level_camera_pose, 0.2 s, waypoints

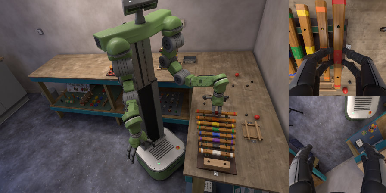R -145 810 541, 0 100 0, 80 0 60, 126, tips 18 -74 147, 18 74 147, -18 74 147, -18 -74 147. L 345 875 831, 0 100 0, 28 0 96, 18, tips 19 17 146, 18 -17 146, -18 -16 146, -18 18 146. Base. Camera 955, -10 62 78, 99 15 0
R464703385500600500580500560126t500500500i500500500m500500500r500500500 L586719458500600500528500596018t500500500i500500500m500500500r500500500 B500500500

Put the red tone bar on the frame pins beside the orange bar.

L586722458500600500528500596004t500486494i500521491m500522490r500479491
